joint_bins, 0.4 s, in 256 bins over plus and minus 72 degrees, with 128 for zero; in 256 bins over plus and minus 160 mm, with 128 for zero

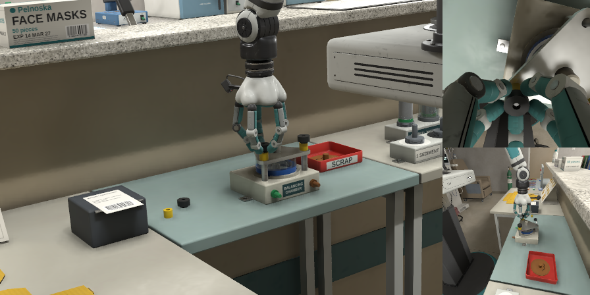R joints -9 42 113 0 24 143, 524 73 125, 0 0 -100, -69 -73 0, 27, tips 0 -21 147, 20 -7 147, 12 18 148, -13 17 147, -21 -7 147. Torso joints 799. Base. Camera -678 972 532, 81 -53 -26, -56 -82 -6

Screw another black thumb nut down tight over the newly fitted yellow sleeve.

128 128 128 129 128 45 53 128 127 128 129 128 128 129 129 127 128 129 128 127 128 128 128 128 128 128
